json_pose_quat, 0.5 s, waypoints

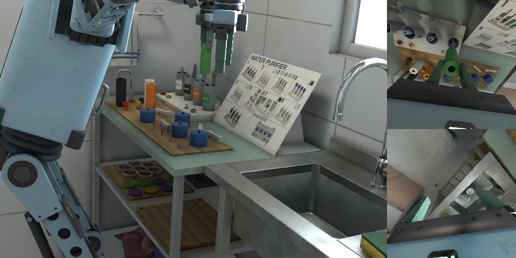R 334 -371 353, -1 0 -100, 42 91 0, 110. L 522 436 287, 1 -1 -100, 21 -98 1, 39. Base. Camera -30 -1491 543, 25 93 -28, 97 -24 6
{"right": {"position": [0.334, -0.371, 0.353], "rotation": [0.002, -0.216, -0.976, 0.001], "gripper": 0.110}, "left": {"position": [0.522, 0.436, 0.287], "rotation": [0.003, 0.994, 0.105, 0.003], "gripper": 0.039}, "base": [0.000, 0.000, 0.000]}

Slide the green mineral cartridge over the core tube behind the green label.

{"left": {"position": [0.553, 0.421, 0.267], "rotation": [-0.068, 0.992, 0.105, -0.008], "gripper": 0.029}}
